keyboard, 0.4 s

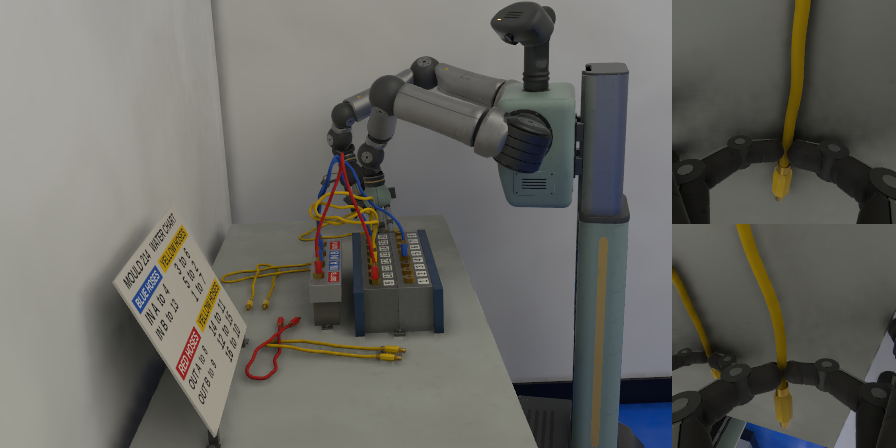R 46 685 2314, 26 92 -29, -3 31 95, 0, tips 0 -11 129, 23 83 143, 0 7 132, -23 84 143. L 96 723 2207, 10 99 -6, -2 6 100, 1, tips 0 11 127, 23 -94 136, 0 -8 130, -23 -90 139. Base. Camera 726, -2 30 95, 100 5 0

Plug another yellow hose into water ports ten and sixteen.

R> a4 r60 s3 i10 e4 j11 x1 thumb 0 -1 1 middle 0 2 2 L> a12 r81 s31 i1 e3 j6 x1 thumb 0 -6 -5 index 0 8 4 middle 0 8 -7 ring 0 4 1
